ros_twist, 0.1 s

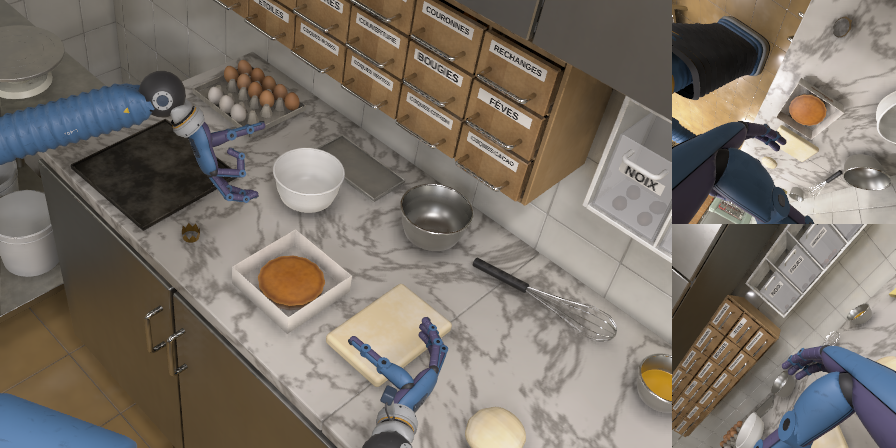R 671 -80 311, 37 93 3, 93 -37 -9, 116, tips 15 -27 139, 23 111 142, 6 111 142, -11 112 137. L 764 394 336, 85 -41 -32, 48 38 79, 116, tips 15 27 139, 24 -111 142, 6 -111 142, -8 -31 71. Camera -82 -590 1430, 54 48 -70, 72 -69 9

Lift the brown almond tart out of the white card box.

right_twist: {linear: {x: 0.025, y: 0.044, z: -0.020}, angular: {x: -0.19, y: 0.00, z: 0.09}}
right_gripper: {position: 0.116}
right_thumb: {thumb_x: 0.000, thumb_y: 0.000, thumb_z: 0.000}
right_index: {index_x: 0.000, index_y: 0.000, index_z: 0.000}
right_middle: {middle_x: 0.000, middle_y: 0.000, middle_z: 0.000}
right_ring: {ring_x: 0.000, ring_y: 0.000, ring_z: 0.000}
left_twist: {linear: {x: -0.010, y: -0.003, z: -0.024}, angular: {x: 0.15, y: 0.12, z: -0.18}}
left_gripper: {position: 0.116}
left_thumb: {thumb_x: 0.000, thumb_y: -0.036, thumb_z: 0.008}
left_index: {index_x: 0.000, index_y: 0.041, index_z: 0.000}
left_middle: {middle_x: 0.000, middle_y: 0.039, middle_z: 0.000}
left_ring: {ring_x: 0.000, ring_y: 0.000, ring_z: 0.000}
